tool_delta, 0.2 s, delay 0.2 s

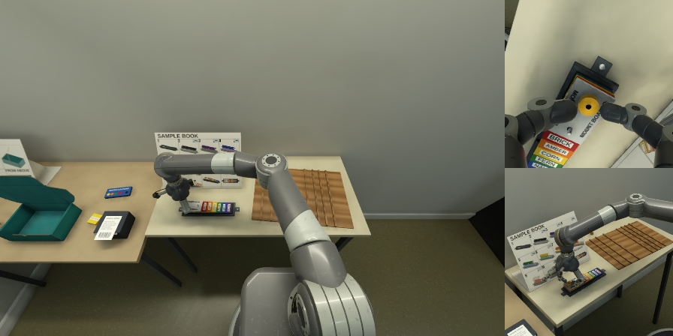R -317 839 488, 1 100 -2, -43 2 90, 24, tips 0 -25 158, 30 124 157, 0 22 160, -30 125 157. Base. Camera 893, 0 76 65, 100 0 0

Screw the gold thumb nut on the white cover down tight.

R500501499500500497496t500503500i500500500m500497500r500500500 B500500500
